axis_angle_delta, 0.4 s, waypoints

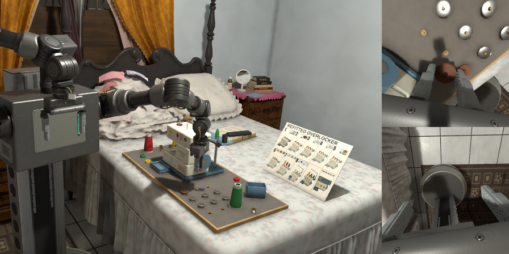R 371 -110 1118, 0 0 -100, 0 -100 0, 110. L 384 547 818, 0 0 -100, 31 -95 0, 32. Base. Camera 1430 -672 1529, -64 70 -30, 72 69 7

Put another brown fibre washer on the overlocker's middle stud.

right position: 0.0 0.0 0.0
left position: -2.7 1.6 9.9; rotation: -0.44 0.89 -0.10 0.2; gripper: 0.0
base: 0.0 0.0 0.0
